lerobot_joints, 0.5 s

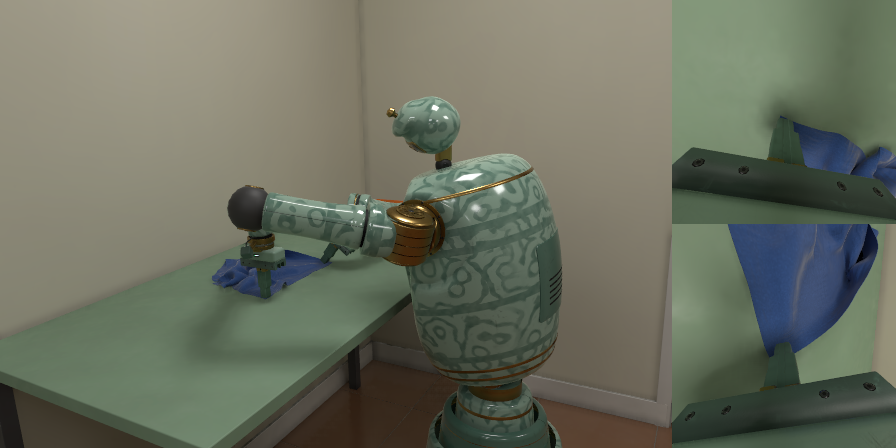R joints 74 36 -65 122 76 -120 20, 561 -140 17, 60 -1 -80, 80 1 60, 0. L joints 120 32 -114 95 128 -88 -5, 550 160 13, -1 0 -100, 100 2 -1, 0. Torso joints 204. Base. Camera -395 1278 548, 53 -82 -24, -85 -53 -5
{"right_j1.pos": 74.2, "right_j2.pos": 35.8, "right_j3.pos": -65.0, "right_j4.pos": 121.5, "right_j5.pos": 76.0, "right_j6.pos": -119.8, "right_j7.pos": 20.0, "right_grip.pos": 0, "left_j1.pos": 120.3, "left_j2.pos": 31.7, "left_j3.pos": -113.8, "left_j4.pos": 95.0, "left_j5.pos": 128.5, "left_j6.pos": -88.2, "left_j7.pos": -4.5, "left_grip.pos": 0, "t1.pos": 204.4, "forward.pos": 0.0, "left.pos": 0.0, "turn_left.pos": 0.0}

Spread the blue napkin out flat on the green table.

{"right_j1.pos": 80.6, "right_j2.pos": 33.9, "right_j3.pos": -64.2, "right_j4.pos": 115.3, "right_j5.pos": 92.6, "right_j6.pos": -124.9, "right_j7.pos": 20.8, "right_grip.pos": 15, "left_j1.pos": 121.8, "left_j2.pos": 30.8, "left_j3.pos": -113.1, "left_j4.pos": 93.2, "left_j5.pos": 131.4, "left_j6.pos": -90.5, "left_j7.pos": -4.9, "left_grip.pos": 15, "t1.pos": 204.4, "forward.pos": 0.0, "left.pos": 0.1, "turn_left.pos": 0.0}
